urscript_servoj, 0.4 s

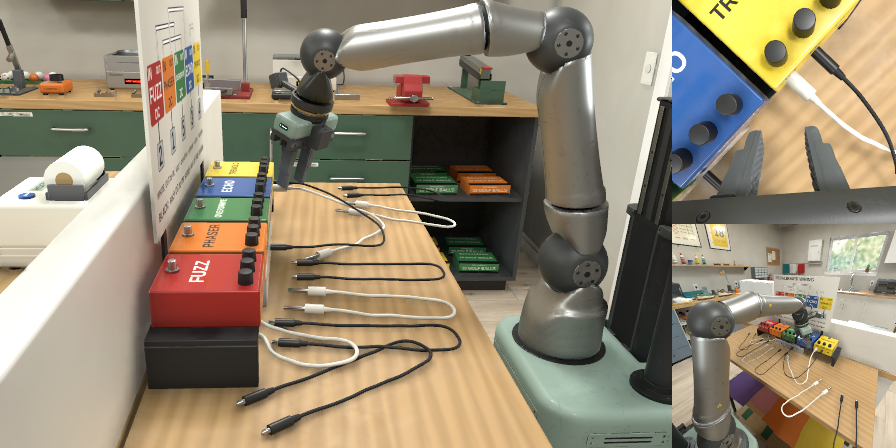R joints -2 7 -7 94 -11 66 41, 535 -72 114, 22 -20 -95, -67 -74 0, 33. Torso joints 335. Camera 536 941 409, -7 -93 -35, -100 7 3
servoj([-0.0418, 0.1271, -0.1161, 1.6331, -0.1852, 1.1461, 0.7177])
rq_move(178)
set_torso([0.335])

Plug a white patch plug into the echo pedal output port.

servoj([-0.0999, 0.1566, -0.1221, 1.5933, -0.2272, 1.2461, 1.0613])
rq_move(168)
